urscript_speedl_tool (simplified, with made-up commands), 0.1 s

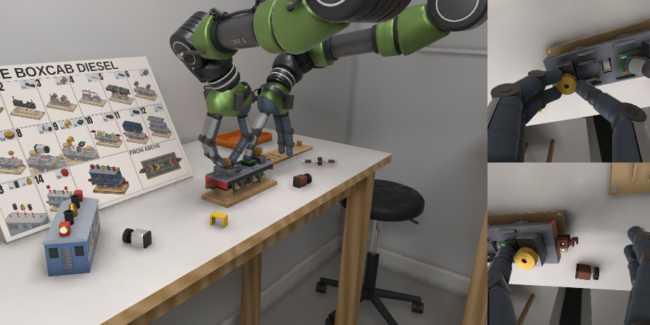R 60 284 943, -9 99 -11, 62 14 77, 126, tips 0 -75 145, 12 74 147, -12 74 147. L -30 263 824, -5 100 -2, 86 5 50, 13, tips 0 15 144, 12 -15 146, -12 -15 146. Base. Camera 351, 1 31 95, 100 -2 0

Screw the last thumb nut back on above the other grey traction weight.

right: speedl(in_tool([0.000, 0.000, 0.000, 0.00, 0.00, 0.00]), a=5)
right: rq_move(17)
right: set_thumb([0.000, 0.000, 0.000])
right: set_index([0.000, 0.000, 0.000])
right: set_middle([0.000, 0.000, 0.000])
left: speedl(in_tool([-0.005, -0.003, 0.000, 0.01, 0.08, 2.19]), a=5)
left: rq_move(255)
left: set_thumb([0.000, 0.000, 0.000])
left: set_index([0.000, 0.000, 0.000])
left: set_middle([0.000, 0.000, 0.000])
set_base([0.000, 0.000, 0.00])
